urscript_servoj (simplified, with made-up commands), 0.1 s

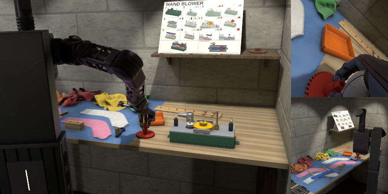R joints 92 137 -140 126 13 -27 65, 146 -445 43, 0 0 -100, 87 -50 0, 20, tips 13 22 104, 20 53 106, 6 55 105, -8 34 55, -18 33 50. Torso joints 707. Base. Camera -1137 -422 579, 96 -2 -29, -3 -100 -4
servoj([1.5984, 2.3946, -2.4366, 2.1970, 0.2232, -0.4777, 1.1318])
rq_move(192)
set_thumb([0.013, 0.022, 0.104])
set_index([0.020, 0.053, 0.106])
set_middle([0.006, 0.055, 0.105])
set_ring([-0.008, 0.034, 0.055])
set_little([-0.018, 0.033, 0.050])
set_torso([0.707])
set_base([0.000, 0.000, 0.0000])

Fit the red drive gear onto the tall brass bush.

rq_move(218)
set_thumb([0.013, 0.025, 0.104])
set_index([0.020, 0.047, 0.105])
set_middle([0.006, 0.051, 0.105])
set_base([0.000, 0.000, 0.0003])
